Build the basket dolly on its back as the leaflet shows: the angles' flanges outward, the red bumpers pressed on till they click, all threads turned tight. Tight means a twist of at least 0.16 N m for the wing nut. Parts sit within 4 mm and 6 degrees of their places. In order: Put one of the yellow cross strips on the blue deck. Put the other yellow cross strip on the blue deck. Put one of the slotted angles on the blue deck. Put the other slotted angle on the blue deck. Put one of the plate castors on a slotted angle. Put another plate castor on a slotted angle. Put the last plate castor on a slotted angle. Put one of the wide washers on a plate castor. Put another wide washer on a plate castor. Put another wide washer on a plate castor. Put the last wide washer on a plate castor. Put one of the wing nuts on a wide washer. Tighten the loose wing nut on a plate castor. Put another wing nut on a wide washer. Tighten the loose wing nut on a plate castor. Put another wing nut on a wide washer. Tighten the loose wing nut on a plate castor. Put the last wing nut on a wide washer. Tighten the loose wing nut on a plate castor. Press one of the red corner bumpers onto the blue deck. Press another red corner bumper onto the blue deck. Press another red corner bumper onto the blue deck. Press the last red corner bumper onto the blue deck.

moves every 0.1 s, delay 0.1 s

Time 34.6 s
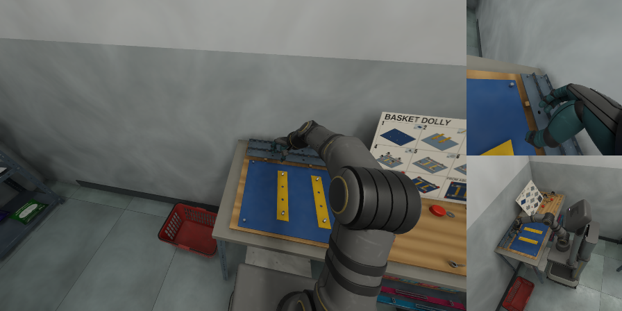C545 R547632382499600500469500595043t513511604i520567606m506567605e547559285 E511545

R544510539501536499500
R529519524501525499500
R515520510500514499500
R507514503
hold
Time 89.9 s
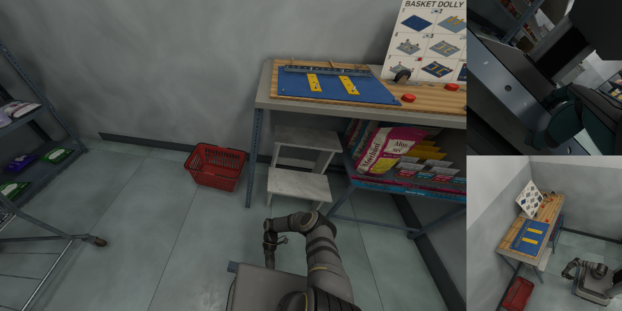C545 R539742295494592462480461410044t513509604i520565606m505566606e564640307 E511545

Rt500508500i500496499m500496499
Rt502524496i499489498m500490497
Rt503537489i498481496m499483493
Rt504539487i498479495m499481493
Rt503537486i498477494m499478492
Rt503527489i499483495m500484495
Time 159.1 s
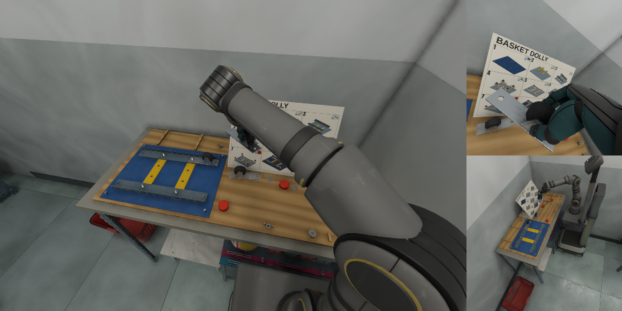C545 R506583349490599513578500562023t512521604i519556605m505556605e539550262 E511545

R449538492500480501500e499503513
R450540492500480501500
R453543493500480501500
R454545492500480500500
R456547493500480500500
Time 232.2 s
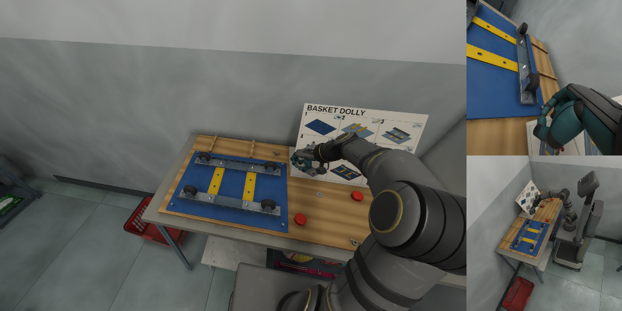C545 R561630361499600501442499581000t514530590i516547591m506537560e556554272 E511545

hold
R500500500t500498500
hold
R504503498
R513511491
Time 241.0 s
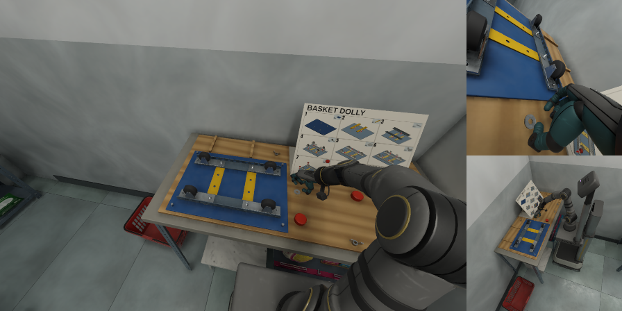C545 R562645348500600500444500583015t514520590i514558591m506537562e556553269 E511545

R499521500
R499524500
R500518500
R500509500
R500504500
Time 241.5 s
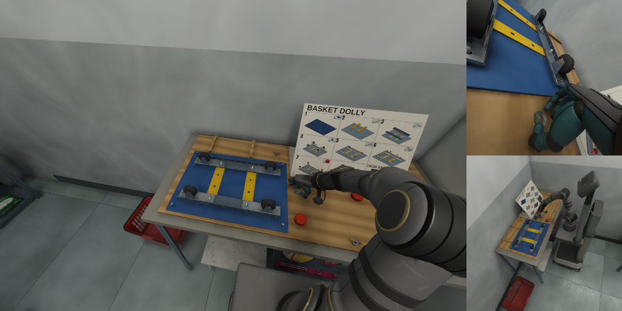C545 R562652348500600500444500583015t514520590i514558591m506537562e559555272 E511545

hold
R500502500t500500501
Ri500500502
Rt500502501i500499502
Rt500505500i500496501
hold
Ri501495501
Rt500497500
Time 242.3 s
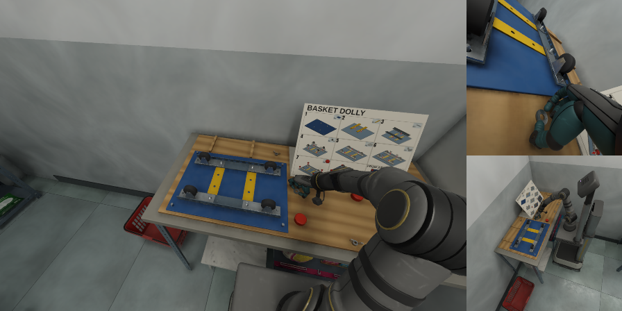C545 R562653348500600500444500583010t514524590i514557591m506537562e559555273 E511545

Rt500497500i500499500
Rt500500499i500498499m500500499
Rt500504499i500496499m500500497
Rt501505499i501495499
Rt501503500m500500497
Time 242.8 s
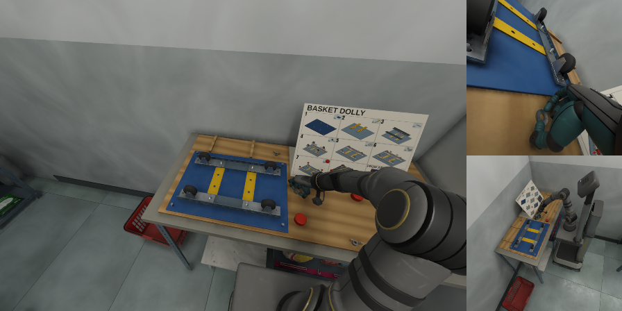C545 R562653348500600500444500583010t514523590i515555590m506537561e559555273 E511545

Ri500497500m500500497
hold
Rm500500497
hold
R500501500
R500496500
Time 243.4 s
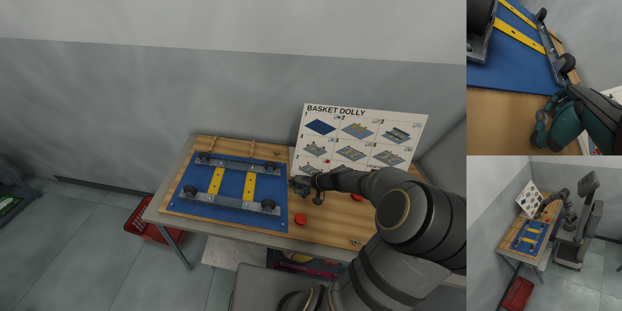C545 R562653348500600500444500583010t514524590i515555591m506537556e559555273 E511545

R499489500500499500500
R494480502500493500500t501504499i501496499
R486475506499487500500t500503499m500500499
R470475512499482500500
R456478518498481500500
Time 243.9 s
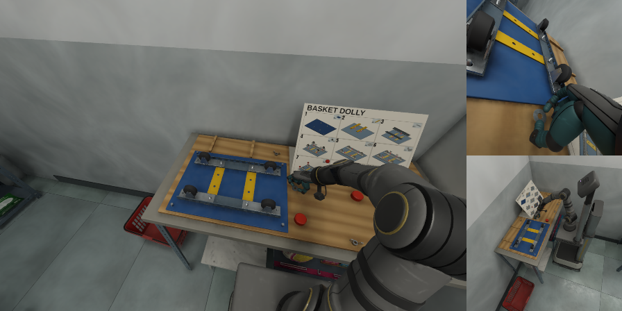C545 R559646349500600499436500577009t515524591i515554591m506537555e557554271 E511545

R445482522499483500500t500504498
R441485525499486501500
R440489526499488501500
R440491527499490501500
R441493527500491500500
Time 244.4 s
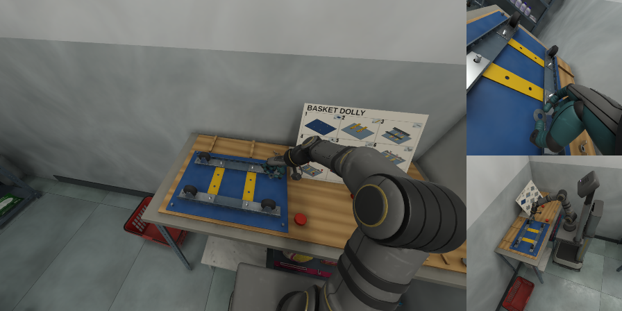C545 R534639360500600497419502559009t514524590i515554591m506537555e554556277 E511545

R441494528500492500500
R441495528500492500500i500496499
R440496528500493501500
R440498528500493501500t500505498i500495498m500501499
R442500528500493501500
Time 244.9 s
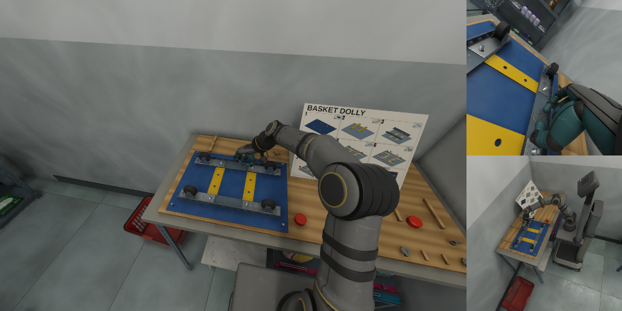C545 R507636372501600496413502549009t514524590i515554592m506537555e548563290 E511545

R446504526500494500500i501494497m500501498
R454508523500495500500
R469514516500496500500
R484517509
R495513504501499501500
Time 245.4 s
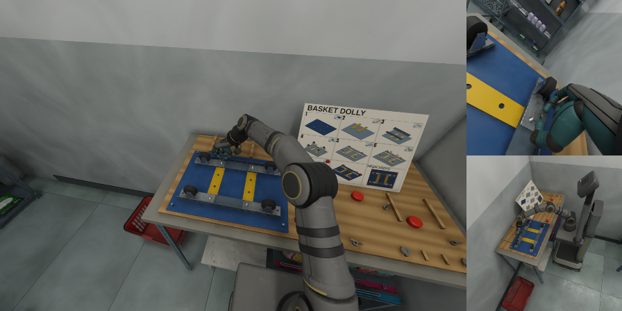C545 R486640382501600495409503541009t514524590i515554592m506538553e537577304 E511545

hold
R501501500
hold
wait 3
R502499499
hold
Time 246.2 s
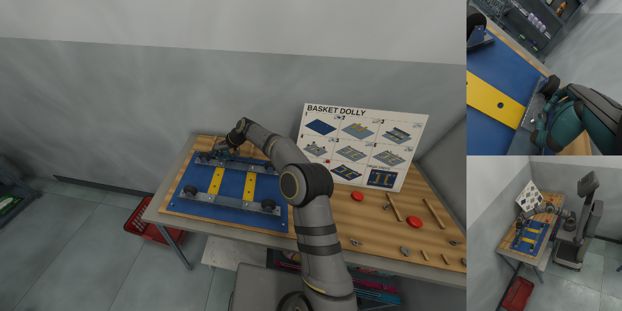C545 R485643383500600496409502540009t514524590i515554592m506538553e537579305 E511545

hold
R501499500
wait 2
R501500501499500500500
R501501501497500500500
R501504502496500500500
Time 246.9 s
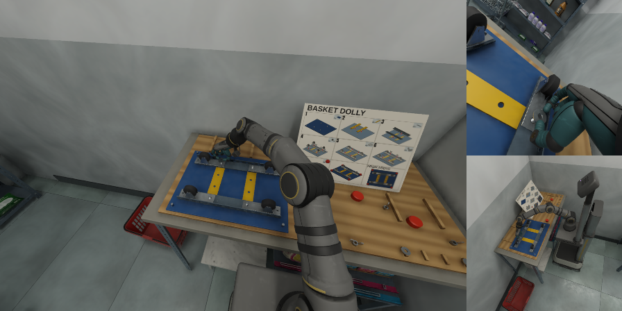C545 R485643383500600496409502540009t514524590i515554592m506538553e537579305 E511545

R501507502495500500500
R501508501
R501508500
R501507500
R501508500
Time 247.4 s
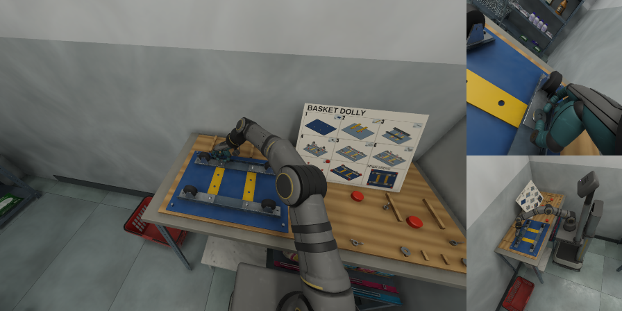C545 R485645383501600490409504540009t514524590i515554591m506538553e536583307 E511545

hold
hold
hold
hold
Rt500503500i500497499
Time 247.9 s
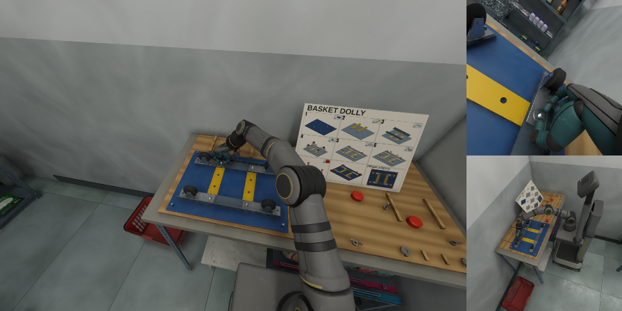C545 R485648383501600490409504540009t514524590i515554591m506538553e536584308 E511545

Rt499500500i500499500
Rt500499500i500501500
Rt500498500i500502500
Rt500497500i500503500
Rt500497500i499504500m500499504
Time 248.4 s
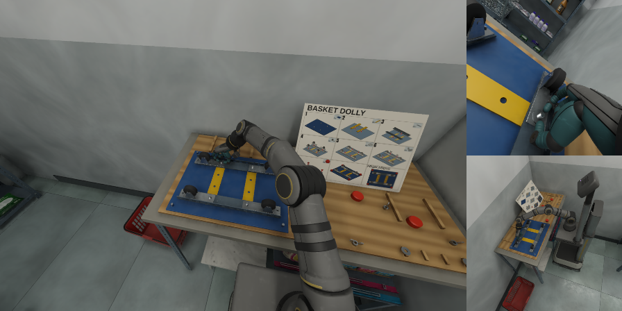C545 R485648383501600490409504540011t514523591i515555592m506538553e536584308 E511545

Rm500498506
Rm500499507
Rm500500505
Rm499500504
R501494499
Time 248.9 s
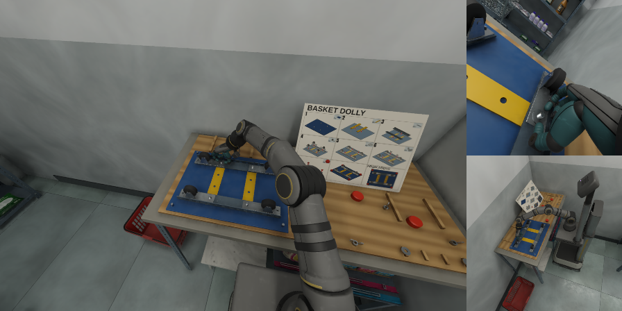C545 R485648383501600490409504540015t514520590i514559592m506537560e536584308 E511545

R502483499
R510477495500502500500
R525478489501506500500
R542484480501509500500
R556489472501511500500
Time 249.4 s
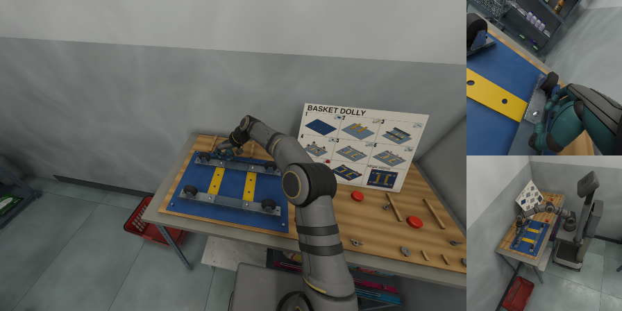C545 R491641381500600491410504544015t514520590i514559592m505536562e538579305 E511545

R564494467500512500500
R568497465500512500500
R569499464500512500500
R569499463500513500500
R568500463500513500500
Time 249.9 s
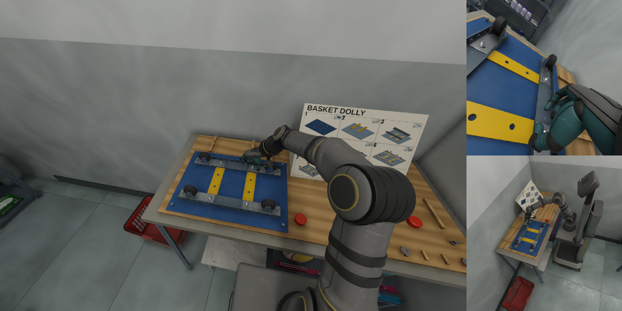C545 R519639366498600493420503560015t514520590i514559592m505536562e550561287 E511545

R567500463500513499500
R567501463500513499500
R567500462501513499500
R567500461501514500500
R566500461500514500500
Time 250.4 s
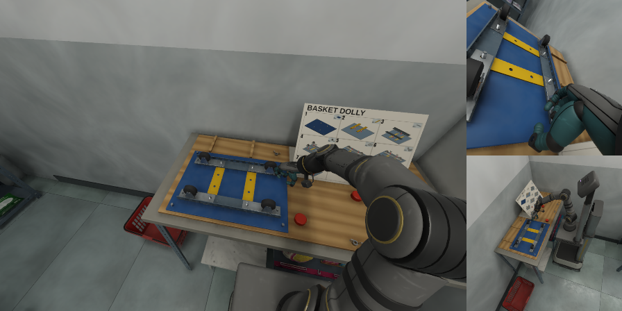C545 R549639349498600495434502575015t514520590i514559592m505536562e553553270 E511545

R566500461500515499500
R565500460500515499500
R565499460500515499500
R565499459500515499500
R564499459500516499500
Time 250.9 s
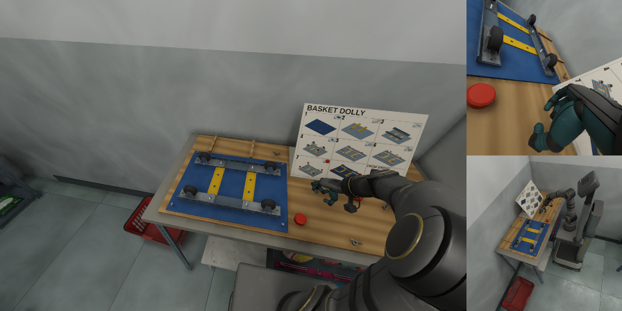C545 R578639331497600497454502589015t514520590i514559592m505536562e552550261 E511545

R563499458501517499500
R563499458501518499500
R563499457500518499500
R563499457500519498500
R562499456500520498500
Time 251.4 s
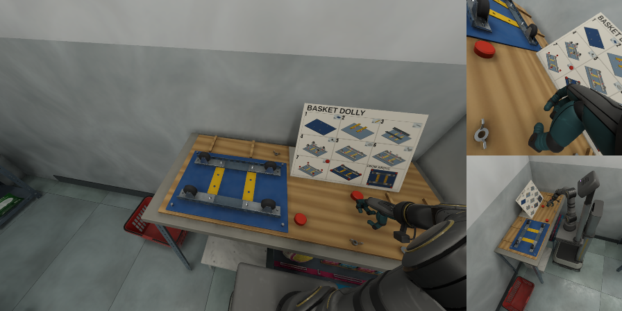C545 R607638312497600499479501598015t514520590i514559592m505536562e556551258 E511545

R558500457500521498500
R552503460500521498500
R540508469500518498500
R524514481500513499500
R511514492500508499500
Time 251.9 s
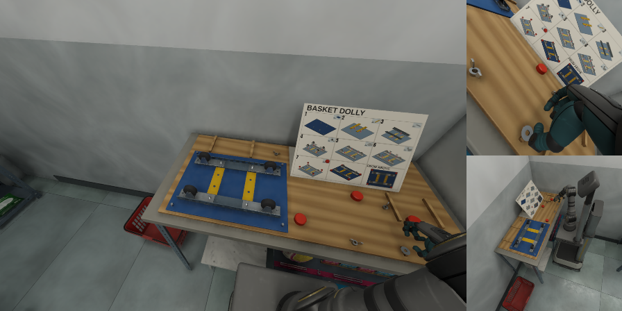C545 R630640295500600500510500600015t514520590i514559592m505536562e564553257 E511545

hold
R501503500
hold
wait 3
R499500502
hold
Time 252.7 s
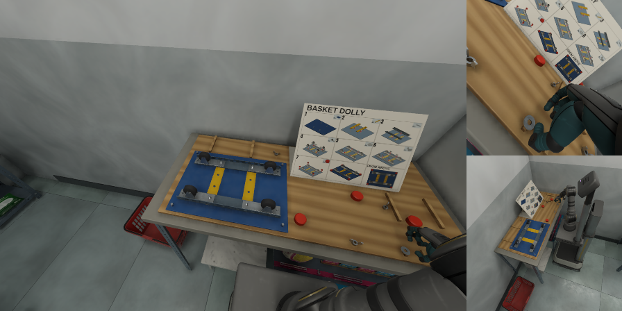C545 R631643293500600500515500599015t514520590i514559592m505536562e566553257 E511545

hold
hold
R499510500
R499520499
R499523499500501501500
R500518500
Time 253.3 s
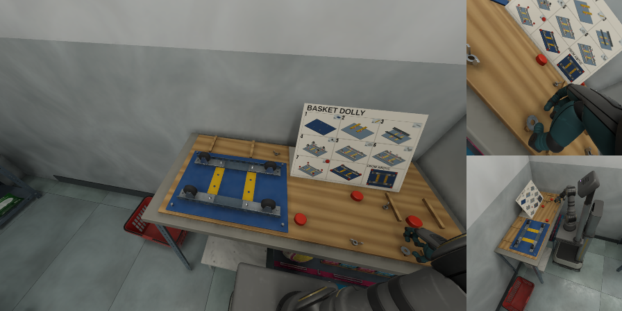C545 R631646294500600500515500599015t514520590i514559592m505536562e567554257 E511545

R500510500
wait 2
R500500501
hold
Rt501502500i500497500
Rt501505500i501495500
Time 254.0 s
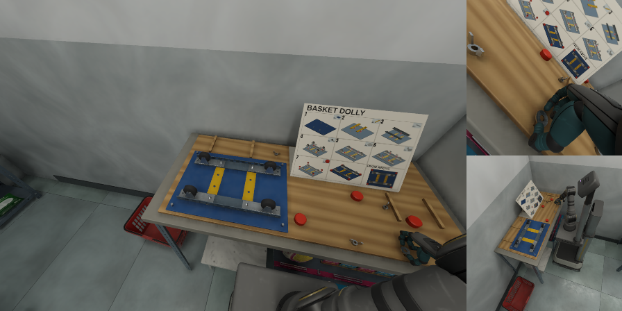C545 R631651293500600500515500599014t514520590i514559592m505536562e570555258 E511545

Ri501495500
Ri501495500
Rt500498500i500498499
Rt500501499i500496498m500500499
Rt500503498i501495497m501500497
hold
Rt500504499i501494498m500500497
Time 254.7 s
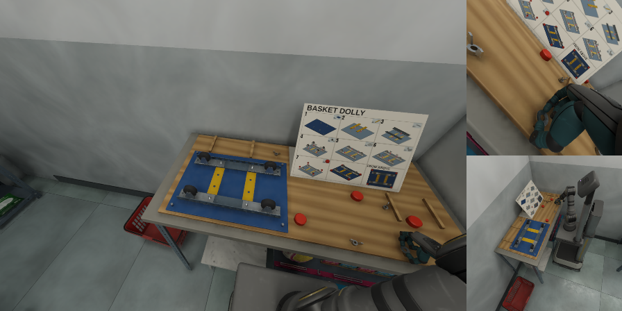C545 R631651293499600500515500599010t514524590i515555592m505536560e570555258 E511545

Rm500500497
hold
Rm500500497
R500499500t501504499
R500493500
